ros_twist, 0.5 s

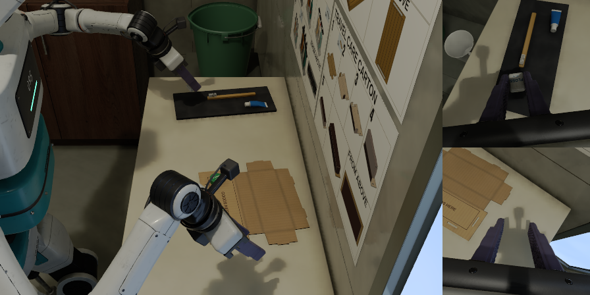R 523 -244 111, 53 20 -82, 35 -94 0, 45. L 499 385 73, 51 19 -84, 35 -94 -1, 27. Base. Camera 356 -806 853, 14 75 -65, 98 -18 1

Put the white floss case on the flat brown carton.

right_twist: {linear: {x: 0.000, y: 0.000, z: 0.000}, angular: {x: 0.00, y: 0.00, z: 0.00}}
right_gripper: {position: 0.045}
left_twist: {linear: {x: 0.007, y: -0.139, z: 0.004}, angular: {x: -0.02, y: 0.00, z: -0.69}}
left_gripper: {position: 0.022}
cmd_vel: {linear: {x: 0.000, y: 0.000}, angular: {z: 0.000}}
